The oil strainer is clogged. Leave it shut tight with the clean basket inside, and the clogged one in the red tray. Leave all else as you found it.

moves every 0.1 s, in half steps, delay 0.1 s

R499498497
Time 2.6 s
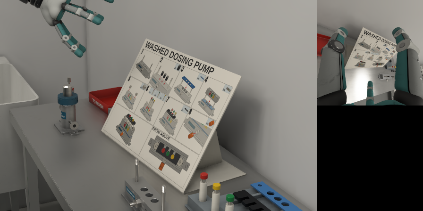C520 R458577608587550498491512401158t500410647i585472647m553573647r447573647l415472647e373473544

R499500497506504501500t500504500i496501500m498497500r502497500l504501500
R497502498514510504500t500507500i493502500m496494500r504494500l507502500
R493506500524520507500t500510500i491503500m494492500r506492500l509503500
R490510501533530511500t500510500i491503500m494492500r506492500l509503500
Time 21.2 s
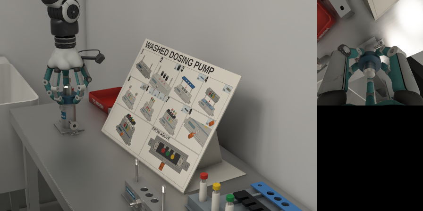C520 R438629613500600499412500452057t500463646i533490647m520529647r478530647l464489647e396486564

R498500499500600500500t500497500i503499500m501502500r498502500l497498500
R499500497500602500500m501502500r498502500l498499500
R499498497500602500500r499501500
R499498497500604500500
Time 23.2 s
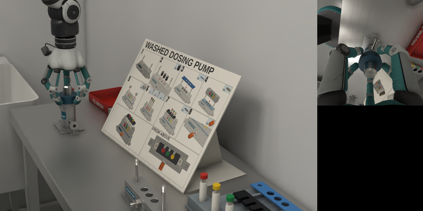C520 R438629613500600500598500479063t500461646i538488647m524532646r477532646l462488647e397487564

R499498497501604498500
R498498499500604500500
R498498499502602501500
R499498497500602500500
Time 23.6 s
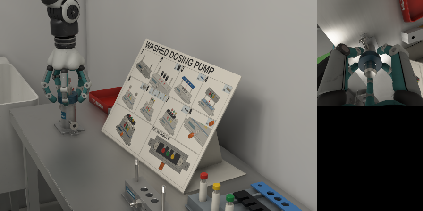C520 R438629613500600500555500416063t500461646i538488647m524532646r477532646l462488647e397487564

R499498497500604500500
R499498497500604500500
R499498497500602500500
R499498497501576498500
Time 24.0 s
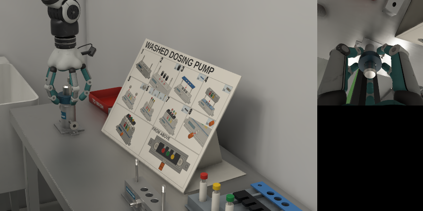C520 R438629613500600500480500402063t500461646i538488647m524532646r477532646l462488647e397487564

R499498497501534498500
hold
hold
R499498497500496500500t500502500i498501500m499499500r501499500l502501500
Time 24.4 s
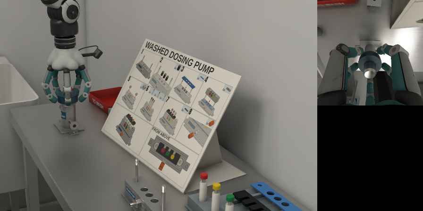C520 R438629613501600500457500410063t500461646i538488647m524532646r477532646l462488647e396486564

R499498497500494500500t500505500i495501500m497497500r502497500l505502500
R499498497500492500500
R499498497500492500500t500505500i495501500m497497500r502497500l505501500
R498498496500492500500t500499500i495502500m498496500r502497500l500500499
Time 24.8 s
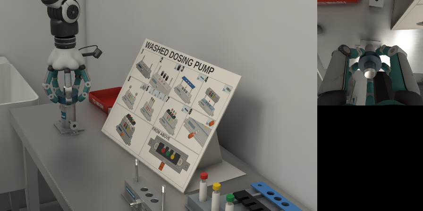C520 R438629613501600500461500408057t500464647i534489647m521530646r478530646l465489647e396486564

R498498496500484500500t500499500i499500500m498496501r500501501
R498500496500452500500t500505499i495502498m498496499r503497499l506503498
R498498499500418500500t500511496i489503495m495493496r506492496l513505496
R498498499500400500500t500514495i483504493m492489494r509487494l517506494
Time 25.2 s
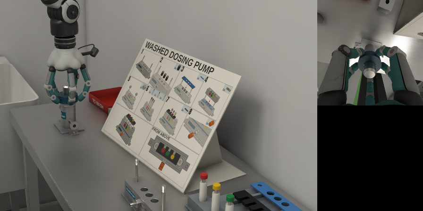C520 R438629613501600500486500401054t500465647i533490647m520528647r479529646l466489646e396486564

R499498497500396500500m492488494
R498496496500398500500t500511496i484502494l515504495
R498496496500398500500
R499498497500396500500m491489494r507488495
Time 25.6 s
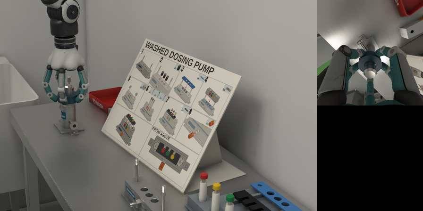C520 R438629613501600500559500419053t500466646i533491646m520528646r480528646l467490646e396486564

R499498497500396500500
R499496497500398500500
R499496497500398500500
R499498497500398500500
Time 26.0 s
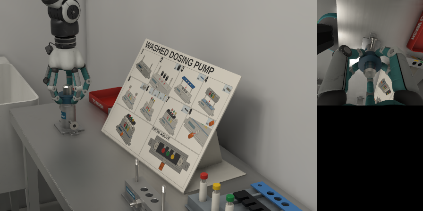C520 R438629613500600500599500484053t500466646i533490646m520528646r480528646l467489646e397486564

R499496495500398500500
R500496496500396500500i484501494
R499498497500396500500
R499496497500398500500
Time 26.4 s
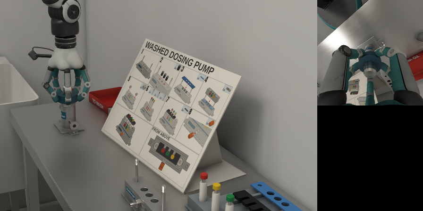C520 R438629613499600500582501557053t500466646i533490646m520528646r480528646l467489646e397487564

R500496496502398501500
R500496496502396501500
R499496497501396498500
R499496497501396498500
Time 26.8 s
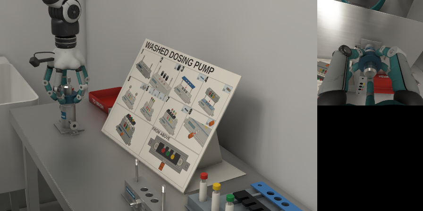C520 R438629613499600500518500598053t500466646i532490646m520528646r480528646l467489646e397487564

R499496497500396500500
R499496497500394500500i483500494
R499496497500392500500
R499496497500392500500
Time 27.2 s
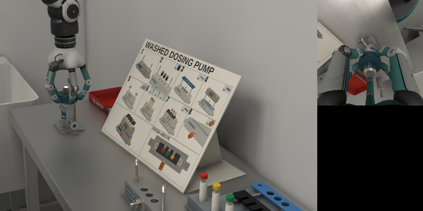C520 R438628613500600499443501582053t500466646i532490646m520528646r480528646l467489646e396486564

R499496497500394500500
R499494497500396500500
R499494497500398500500
R499494497500398500500
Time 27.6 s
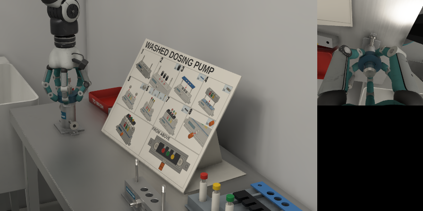C520 R438628613500600499401501517053t500466646i532490646m520528646r480528646l467489646e396486564

R499494497500396500500
R499492497499400502500
R499492497499432502500
R499494497500472500500t500512495m492489495r506489495l516504494
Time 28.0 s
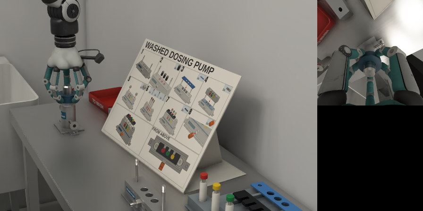C520 R438628613500600499415500447053t500466646i532490646m520528646r480528646l467489646e396486564

hold
hold
R499498497500500500500
hold
hold
hold
R499498497
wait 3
R499496497500504500500t500509497i487501495m494492496r505491497l513503496
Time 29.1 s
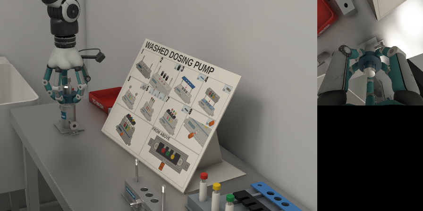C520 R438628613500600500419500442053t500466646i532490646m520527646r480528646l467489646e396486564

R499494497500508500500t500504499i495500499m498497499r502497499l505501499
R499494497500508500500t500499500i501500500m500501500r499500500l500499500
R499496497500514500500
R499496497500548500500m500501500r499500500l499500500
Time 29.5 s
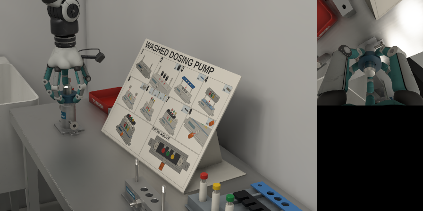C520 R438628613500600500416500446056t500464647i534489647m521529646r479529646l466489647e396486564

R499498497500584500500t500499500i501500500r499500500l499500500
R498500499500600500500t500497500i502499500m501502500r499502500l498499500
R498500499500602500500i503499500m502502500r498502500
R498500496500604500500
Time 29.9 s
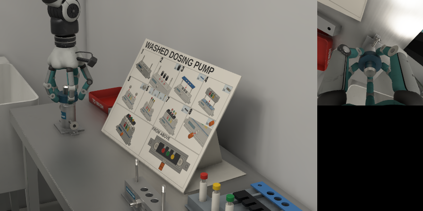C520 R438628613500600500400500505059t500462647i535489647m521530646r478530646l464488647e396486564

R498498496500604500500i502499500m501501500r500501500l499500500
R499498497500602500500t500499500m501501500r500501500
R499498497500602500500
R499498497500604500500i501500500
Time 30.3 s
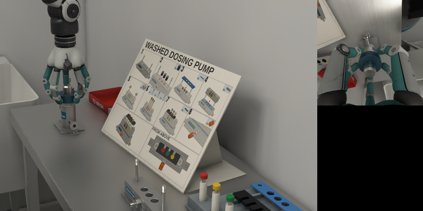C520 R438628613500600500432500573063t500461647i537488647m523531646r477532646l463488647e396486564

R499498497500604500500
R499498497500602500500
R499498497500602500500
R499498497500604500500
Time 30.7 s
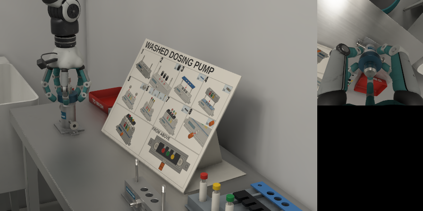C520 R438628613500600499503501600063t500460647i538488647m523532646r477532646l463488647e396486564

R499498497502604501500
R499498497502602501500
R499498497500602500500
R499498497500604500500
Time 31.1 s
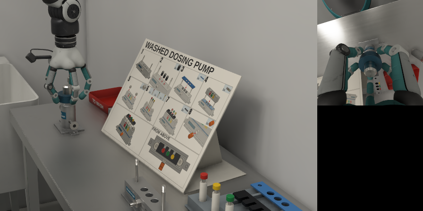C520 R438628613499600500572500569063t500460647i538488647m523532646r477532646l463488647e396486564

R499498497500604500500
R499498497500602500500
R499498497500602500500
R499498497500604500500
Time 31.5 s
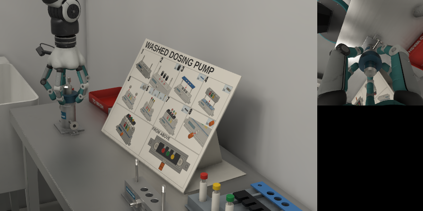C520 R438628613500600500600500498063t500460647i538488647m523532646r477532646l463488647e396486564

R499498497500604500500
R499498497500602500500
R498498496501602498500
R498498496501602498500
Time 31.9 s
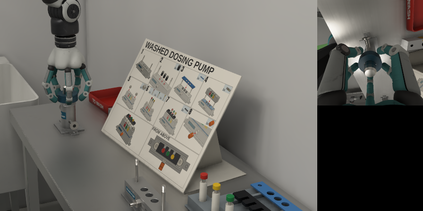C520 R438628613500600500570500429063t500460647i538488647m523532646r477532646l463488647e396486564

R498498499500604500500
R498498499500604500500
R499498497500602500500
R499498497500602500500
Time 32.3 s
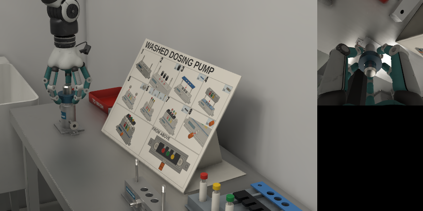C520 R438628613500600500500500400063t500460647i538488647m523532646r477532646l463488647e396486564

R499498497500576500500
R499498497500534500500
R499498497500508500500
hold
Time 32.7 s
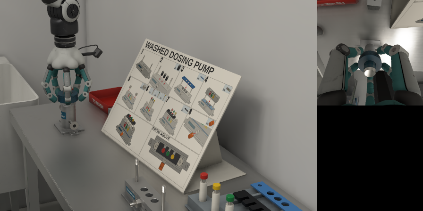C520 R438628613500600500457500410063t500460647i538488647m523532646r477532646l463488647e396486564

Ri499500500l501500500
R499498497500498500500t500504500i496501500m498497500r502497500l504501500
R499498497500494500500t500505500i495501500m497496500r502496500l506502500
R499498497500492500500t500505500i495502500r502496500l506502500
R499498497500492500500t500501500i495502500m497496500r503496500l501500500
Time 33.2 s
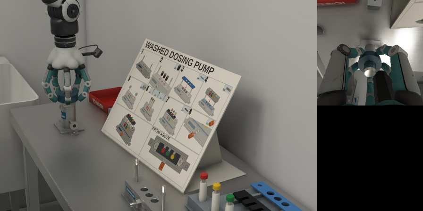C520 R438628613500600499458500409058t500463647i535489647m522530646r478530646l465489647e396486564

R498498496500492500500i499500500m497496500r503496500
R498498496501492498500t500504499i494501498m498496499r503497499l507503498
R499500497501466498500t500510497i489503495m495492496r506493496l514506495
R499498497500428500500t500514495i483505493m491488494r509489494l519507492
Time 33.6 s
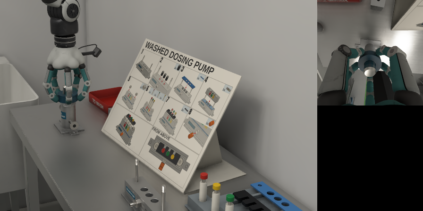C520 R438628613501600500464500407055t500463647i534489647m520528647r479528647l466488647e396486564

R499498497500406500500t500512495
R499498497500398500500l517506493
R499496497500396500500t500511496r509489495
R499498497500398500500m492487494
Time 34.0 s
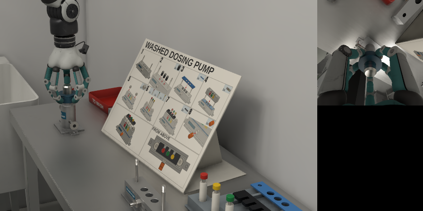C520 R438628613501600500526500404053t500465646i533490647m520528646r480527646l468489647e396486564

R499498497500398500500
R499496497500398500500
R499498497499398502500
R499498497499396502500
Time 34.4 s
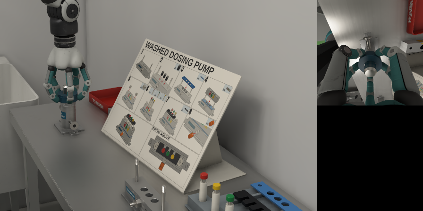C520 R438628613501600500586499449053t500466646i533490647m520527646r480528646l468489647e396486564

R498496496502396501500
R498496496502398501500
R498498496500398500500
R499498497500396500500i483503494m491487494r508488495
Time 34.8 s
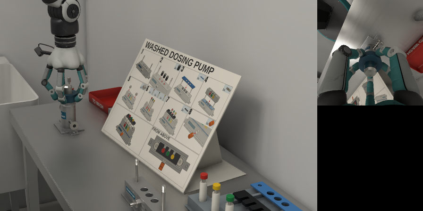C520 R438628613500600501597500524053t500466646i533490647m520528646r480528646l468490647e396486564

R499496497500396500500
R498496496500398500500
R498498496500398500500
R498498496500398500500
